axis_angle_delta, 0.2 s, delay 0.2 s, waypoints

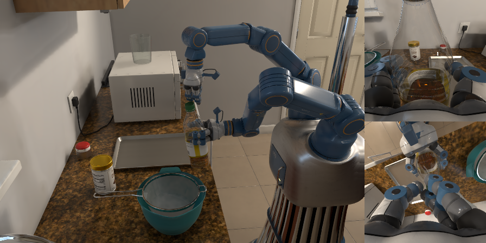R 544 51 319, 0 -1 -100, 39 92 -1, 0, tips 0 -15 116, 15 7 119, -16 2 115. L 549 56 183, 100 2 -2, 2 -100 3, 70, tips 0 46 116, 14 -47 118, -16 -46 117. Camera 656 1132 770, -5 -89 -45, -100 7 -2

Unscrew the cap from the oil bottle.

right position: 0.0 0.2 1.1; rotation: 0.00 -0.01 -1.00 6.5; gripper: 4.2; thumb: 0.0 -1.7 0.1; index: 0.0 2.5 -0.1; middle: 0.1 4.4 0.0
left position: -0.1 -0.2 0.2; rotation: 0.82 -0.48 -0.32 0.9; gripper: 5.5; thumb: 0.0 -2.1 -0.5; index: 0.5 2.0 -0.4; middle: 0.5 1.7 -0.2
